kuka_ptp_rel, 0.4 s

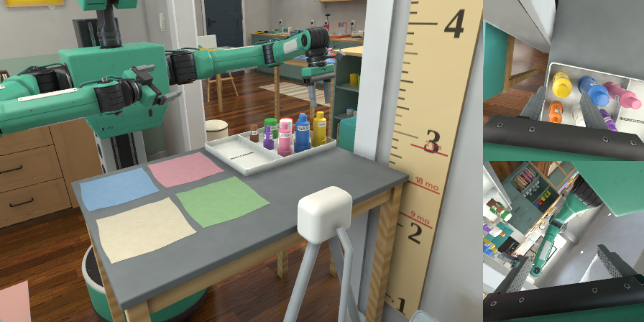R joints 90 40 -87 127 -2 27 -50, 341 68 286, -42 91 1, -73 -34 59, 110. L joints 99 82 -85 100 90 -94 18, 531 550 167, 18 0 -98, 0 -100 0, 57. Torso joints 513. Base. Camera 1374 -317 489, -77 49 -41, 55 83 -5

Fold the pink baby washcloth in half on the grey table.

R: PTP_REL {A1 -1.10, A2 -5.30, A3 -0.45, A4 -0.53, A5 24.07, A6 -27.34, A7 17.30}
L: PTP_REL {A1 3.36, A2 0.19, A3 -4.36, A4 0.23, A5 0.28, A6 1.11, A7 0.05}
SET_torso({t1 4.4})
